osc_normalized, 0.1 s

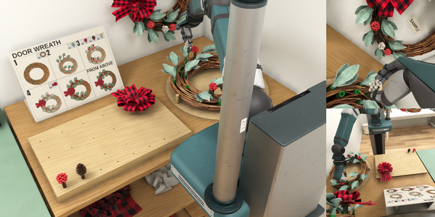R 741 -310 146, -3 -10 -99, 96 -29 0, 26, tips 15 26 124, 24 66 125, 7 67 125. Base. Camera -412 541 940, 66 -40 -64, -54 -84 -3

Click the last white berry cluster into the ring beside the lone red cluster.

[0.003, 0.003, -0.019, 0.000, 0.000, 0.000, 0.77, 0.000, 0.000, 0.000, 0.000, 0.000, 0.000, 0.000, 0.000, 0.000, 0.000, 0.000, 0.000]
